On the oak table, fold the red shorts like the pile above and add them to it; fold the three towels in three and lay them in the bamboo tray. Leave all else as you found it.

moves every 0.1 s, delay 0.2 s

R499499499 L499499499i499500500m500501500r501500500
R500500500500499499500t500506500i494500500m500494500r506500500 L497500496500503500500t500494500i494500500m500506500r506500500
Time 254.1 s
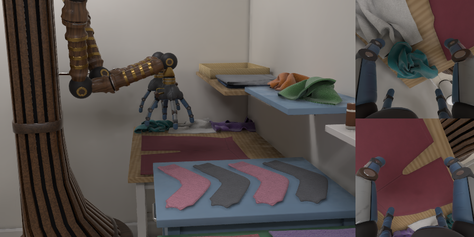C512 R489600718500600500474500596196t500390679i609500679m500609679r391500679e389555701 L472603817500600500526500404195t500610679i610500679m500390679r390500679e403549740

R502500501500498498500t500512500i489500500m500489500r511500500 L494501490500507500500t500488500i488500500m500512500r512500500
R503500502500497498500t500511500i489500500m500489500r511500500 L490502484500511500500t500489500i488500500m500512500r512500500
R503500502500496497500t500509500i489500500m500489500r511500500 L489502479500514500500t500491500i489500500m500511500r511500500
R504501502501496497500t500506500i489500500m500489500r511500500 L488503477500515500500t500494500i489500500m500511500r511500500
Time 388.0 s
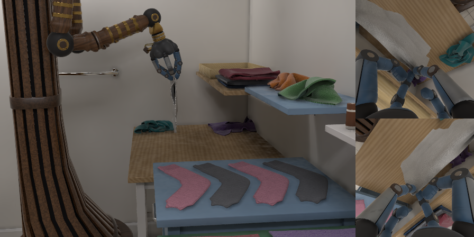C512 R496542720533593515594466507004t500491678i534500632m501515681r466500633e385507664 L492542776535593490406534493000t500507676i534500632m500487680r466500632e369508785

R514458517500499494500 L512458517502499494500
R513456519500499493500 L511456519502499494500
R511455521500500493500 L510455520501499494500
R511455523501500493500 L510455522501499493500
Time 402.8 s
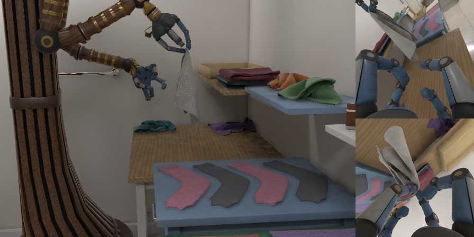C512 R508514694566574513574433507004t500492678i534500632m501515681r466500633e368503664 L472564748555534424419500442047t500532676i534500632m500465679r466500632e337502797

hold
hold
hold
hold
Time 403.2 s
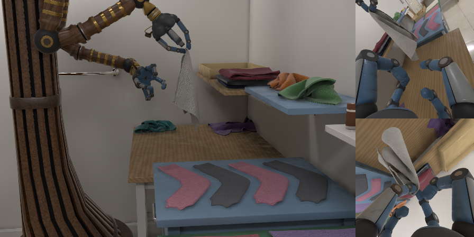C512 R508514694566574513574433507004t500492678i534500632m501515681r466500633e368503664 L472564748555534424419500442047t500532676i534500632m500465679r466500632e337502797

hold
hold
hold
hold
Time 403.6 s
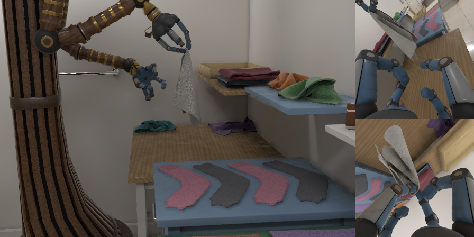C512 R508514694566574513574433507004t500492678i534500632m501515681r466500633e368503664 L472564748555534424419500442047t500532676i534500632m500465679r466500632e337502797

hold
hold
hold
hold
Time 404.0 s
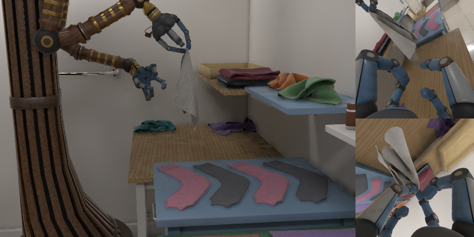C512 R508514694566574513574433507004t500492678i534500632m501515681r466500633e368503664 L472564748555534424419500442047t500532676i534500632m500465679r466500632e337502797

hold
hold
hold
hold
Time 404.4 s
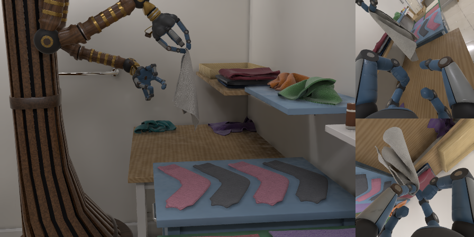C512 R508514694566574513574433507004t500492678i534500632m501515681r466500633e368503664 L472564748555534424419500442047t500532676i534500632m500465679r466500632e337502797

hold
hold
hold
hold
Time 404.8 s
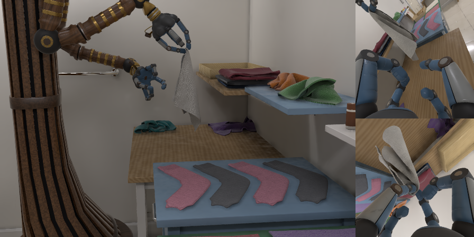C512 R508514694566574513574433507004t500492678i534500632m501515681r466500633e368503664 L472564748555534424419500442047t500532676i534500632m500465679r466500632e337502797

hold
hold
hold
hold
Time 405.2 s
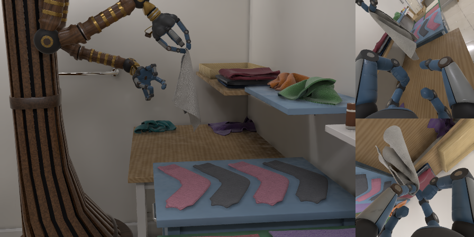C512 R508514694566574513574433507004t500492678i534500632m501515681r466500633e368503664 L472564748555534424419500442047t500532676i534500632m500465679r466500632e337502797

hold
hold
hold
hold
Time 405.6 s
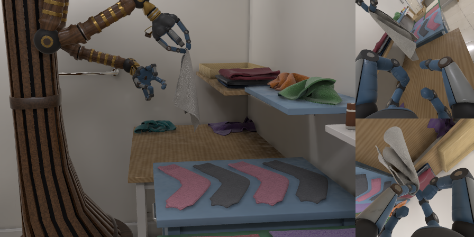C512 R508514694566574513574433507004t500492678i534500632m501515681r466500633e368503664 L472564748555534424419500442047t500532676i534500632m500465679r466500632e337502797

hold
hold
hold
hold
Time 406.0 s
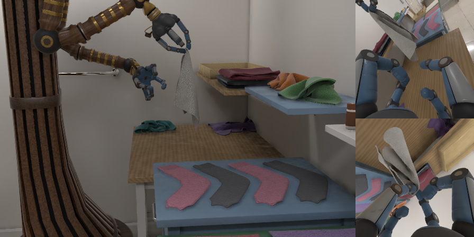C512 R508514694566574513574433507004t500492678i534500632m501515681r466500633e368503664 L472564748555534424419500442047t500532676i534500632m500465679r466500632e337502797

hold
hold
hold
hold
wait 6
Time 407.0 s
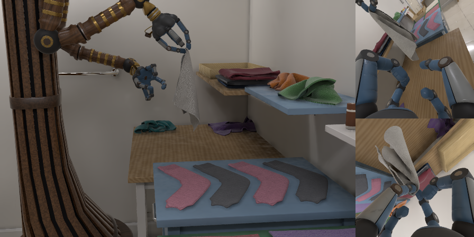C512 R508514694566574513574433507004t500492678i534500632m501515681r466500633e368503664 L472564748555534424419500442047t500532676i534500632m500465679r466500632e337502797

hold
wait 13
Le501500507
Le501498513
Le501498515
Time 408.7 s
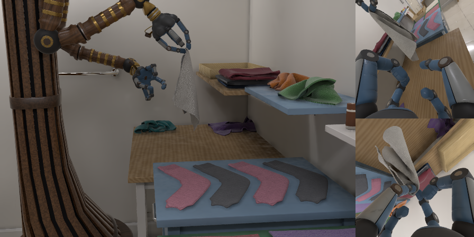C512 R508514694566574513574433507004t500492678i534500632m501515681r466500633e368504664 L472564748555534424419500442047t500532676i534500632m500465679r466500632e337502798

Le502497515
Le502497516
Le502497516
Le502497515
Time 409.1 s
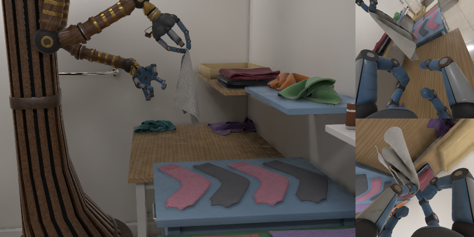C512 R508514694566574513574433507004t500492678i534500632m501515681r466500633e368503664 L472564748555534424419500442047t500532676i534500632m500465679r466500632e337501805

Le503497515
Le503496516
Le504496517
Le504496516
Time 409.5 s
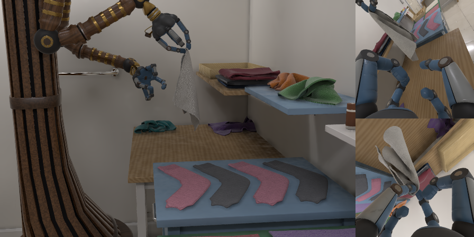C512 R508514694566574513574433507004t500492678i534500632m501515681r466500633e368504664 L472564748555534424419500442047t500532676i534500632m500465679r466500632e338499812

Le505496516
Le505495516
Le506495516
Le506496516
